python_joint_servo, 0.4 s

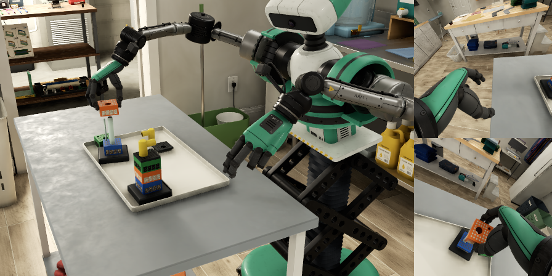R joints 125 49 -107 83 87 -58 48, 672 -230 181, 3 19 -98, 99 -11 1, 50, tips 14 11 124, 25 76 126, 7 76 125, -10 43 56, -22 42 51. L joints 56 93 -26 120 81 -66 67, 510 346 209, 19 -36 -91, -89 -45 -1, 71, tips 15 -3 124, 24 -90 125, 6 -90 125, -10 -41 66, -21 -39 60. Torso joints 180. Base. Camera 962 1161 685, -38 -83 -41, -91 42 -1
right.servo_j([2.178, 0.850, -1.865, 1.452, 1.511, -1.007, 0.830])
right.gripper.move(0.050)
right.move_thumb(0.014, 0.011, 0.124)
right.move_index(0.025, 0.076, 0.126)
right.move_middle(0.007, 0.076, 0.125)
right.move_ring(-0.010, 0.043, 0.056)
right.move_little(-0.022, 0.042, 0.051)
left.servo_j([0.983, 1.630, -0.459, 2.100, 1.405, -1.154, 1.163])
left.gripper.move(0.071)
left.move_thumb(0.015, -0.003, 0.124)
left.move_index(0.024, -0.090, 0.125)
left.move_middle(0.006, -0.090, 0.125)
left.move_ring(-0.010, -0.041, 0.066)
left.move_little(-0.021, -0.039, 0.060)
torso.move(0.180)
base.move(0.000, 0.000, 0.000)

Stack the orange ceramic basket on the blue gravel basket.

right.servo_j([2.185, 0.839, -1.913, 1.473, 1.494, -0.966, 0.867])
right.gripper.move(0.036)
right.move_thumb(0.016, 0.041, 0.118)
right.move_index(0.023, 0.061, 0.123)
right.move_middle(0.006, 0.060, 0.121)
right.move_little(-0.022, 0.042, 0.050)
left.servo_j([0.985, 1.631, -0.457, 2.100, 1.408, -1.156, 1.163])
left.gripper.move(0.072)
